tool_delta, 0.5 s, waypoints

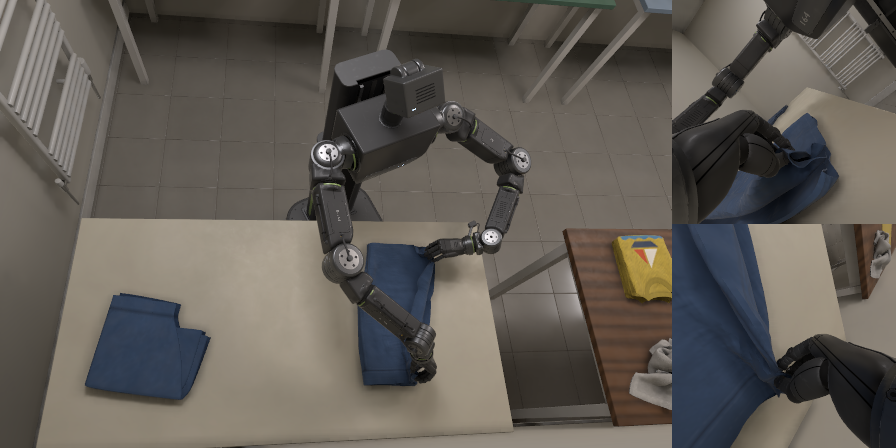R 408 1398 147, -33 83 -45, 93 38 1, 0, tips 14 40 102, 22 49 105, 4 48 105, -10 44 103, -23 45 92. L 490 1393 538, -52 85 -6, 84 53 9, 0, tips 9 -43 101, 18 -46 106, 0 -49 107, -11 -42 103, -23 -41 91. Base. Camera 1445, 11 91 41, 99 -12 0

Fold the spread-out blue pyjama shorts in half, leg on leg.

R500500500500500500500t503523486i495483492m500491496r500500500l500501500 L500500500500500500501t508478487i498518491m504514493r500502499l500500500 B500500500
